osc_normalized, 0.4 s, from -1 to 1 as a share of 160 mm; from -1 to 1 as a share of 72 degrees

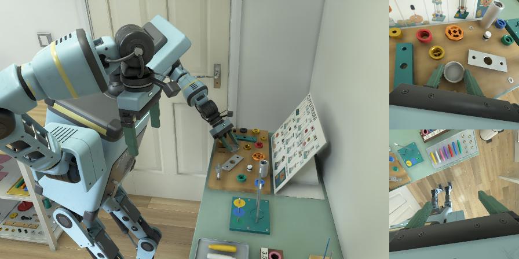R 328 -281 509, 0 0 -100, 0 -100 0, 110. L 408 409 42, 65 -27 -71, -38 -93 1, 48. Base. Camera 633 -846 904, -27 81 -52, 95 30 -2

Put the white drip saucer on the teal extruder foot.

[0.000, 0.000, 0.000, 0.000, 0.000, 0.000, -1.00, 0.035, -0.054, 0.084, 0.000, -0.001, 0.017, 0.22, 0.000, 0.000, 0.000]
